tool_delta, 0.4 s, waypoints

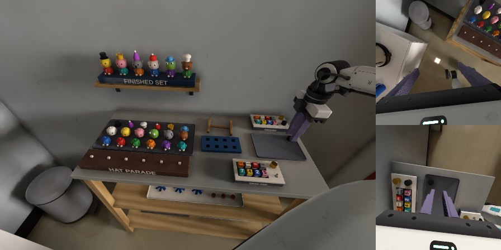R 414 455 443, -1 100 0, -9 -1 -100, 26. L -475 207 156, 0 100 0, 88 0 48, 128. Base. Head -29 42. Camera 518, 0 67 74, 100 0 0

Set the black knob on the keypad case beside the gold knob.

R525467522501501500500 L500500500 B500500500
